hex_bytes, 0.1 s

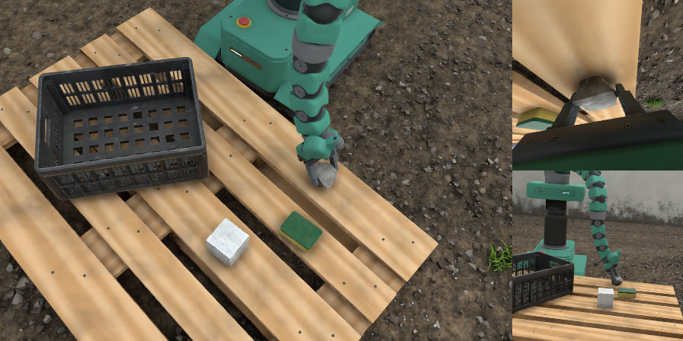R 234 1049 564, 31 87 -38, 78 0 62, 64. Camera 1217, 4 88 48, 100 -4 0

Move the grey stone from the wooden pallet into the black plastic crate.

800800800800800800808
